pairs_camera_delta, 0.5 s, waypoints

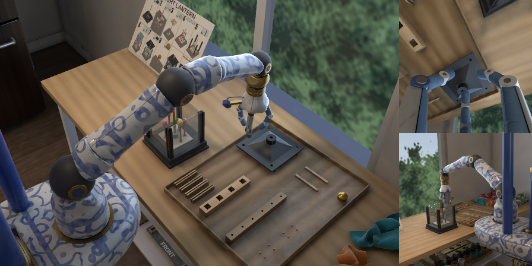R 170 -19 1504, 0 72 69, 30 -66 69, 48, tips 0 -32 146, 28 16 147, -28 16 146. Base. Camera 1135, 0 -73 -68

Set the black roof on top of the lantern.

position x=+1 y=+0 z=+1 rotation rx=+0.0 ry=+0.2 rz=+0.6 grip=-1 thumb thumb_x=+0 thumb_y=+0 thumb_z=+0 index index_x=+0 index_y=+0 index_z=+0 middle middle_x=+0 middle_y=+0 middle_z=+0 | base forward=+49 left=-33 turn_left=+0.0
